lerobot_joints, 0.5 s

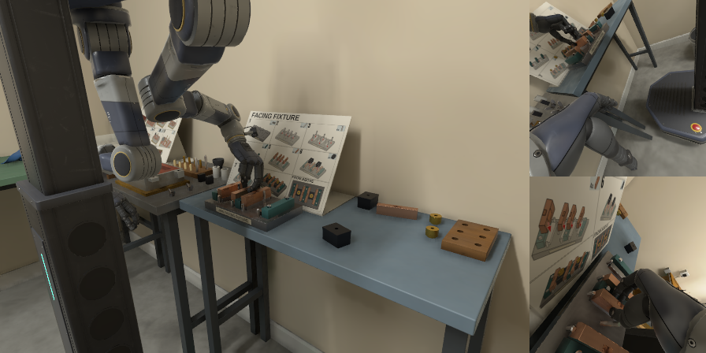R joints 104 -63 -92 49 -98 -100 111, 366 41 887, -23 -3 -97, 2 -100 2, 13, tips 13 32 124, 23 60 125, 5 60 125, -10 43 56, -22 42 51. L joints 78 -13 30 93 24 -115 -151, 52 322 787, 0 0 -100, -70 71 0, 96, tips 15 12 123, 21 -106 124, 4 -106 125, -13 -107 122, -28 -104 102. Torso joints 686. Base. Camera -251 -640 1203, 68 67 -30, 69 -72 -4
{"right_j1.pos": 103.8, "right_j2.pos": -62.7, "right_j3.pos": -91.7, "right_j4.pos": 48.6, "right_j5.pos": -98.0, "right_j6.pos": -100.4, "right_j7.pos": 111.1, "right_grip.pos": 13, "right_thumb_x.pos": 13.2, "right_thumb_y.pos": 32.2, "right_thumb_z.pos": 124.4, "right_index_x.pos": 23.0, "right_index_y.pos": 59.7, "right_index_z.pos": 124.7, "right_middle_x.pos": 4.6, "right_middle_y.pos": 60.0, "right_middle_z.pos": 124.9, "right_ring_x.pos": -10.0, "right_ring_y.pos": 43.0, "right_ring_z.pos": 55.6, "right_little_x.pos": -21.8, "right_little_y.pos": 41.5, "right_little_z.pos": 51.1, "left_j1.pos": 77.9, "left_j2.pos": -12.8, "left_j3.pos": 29.7, "left_j4.pos": 92.9, "left_j5.pos": 23.7, "left_j6.pos": -114.8, "left_j7.pos": -150.9, "left_grip.pos": 100, "left_thumb_x.pos": 15.1, "left_thumb_y.pos": 12.0, "left_thumb_z.pos": 123.1, "left_index_x.pos": 21.1, "left_index_y.pos": -105.7, "left_index_z.pos": 124.2, "left_middle_x.pos": 4.0, "left_middle_y.pos": -106.2, "left_middle_z.pos": 125.3, "left_ring_x.pos": -12.5, "left_ring_y.pos": -106.9, "left_ring_z.pos": 121.5, "left_little_x.pos": -28.1, "left_little_y.pos": -104.4, "left_little_z.pos": 102.2, "t1.pos": 685.6, "forward.pos": 0.0, "left.pos": 0.0, "turn_left.pos": 0.0}

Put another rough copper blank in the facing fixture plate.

{"right_j1.pos": 103.8, "right_j2.pos": -62.6, "right_j3.pos": -91.6, "right_j4.pos": 48.4, "right_j5.pos": -97.9, "right_j6.pos": -100.3, "right_j7.pos": 111.2, "right_grip.pos": 21, "right_thumb_x.pos": 13.3, "right_thumb_y.pos": 28.0, "right_thumb_z.pos": 124.4, "right_index_x.pos": 22.9, "right_index_y.pos": 63.9, "right_index_z.pos": 124.8, "right_middle_x.pos": 4.2, "right_middle_y.pos": 64.0, "right_middle_z.pos": 124.8, "right_ring_x.pos": -10.1, "right_ring_y.pos": 42.8, "right_ring_z.pos": 55.5, "right_little_x.pos": -21.1, "right_little_y.pos": 40.6, "right_little_z.pos": 52.0, "left_j1.pos": 77.9, "left_j2.pos": -12.9, "left_j3.pos": 29.7, "left_j4.pos": 93.0, "left_j5.pos": 23.8, "left_j6.pos": -114.8, "left_j7.pos": -150.9, "left_grip.pos": 100, "left_thumb_x.pos": 15.1, "left_thumb_y.pos": 12.0, "left_thumb_z.pos": 123.1, "left_index_x.pos": 21.1, "left_index_y.pos": -105.7, "left_index_z.pos": 124.2, "left_middle_x.pos": 4.0, "left_middle_y.pos": -106.2, "left_middle_z.pos": 125.3, "left_ring_x.pos": -12.5, "left_ring_y.pos": -106.9, "left_ring_z.pos": 121.5, "left_little_x.pos": -28.1, "left_little_y.pos": -104.4, "left_little_z.pos": 102.2, "t1.pos": 685.5, "forward.pos": 0.0, "left.pos": 0.0, "turn_left.pos": 0.0}
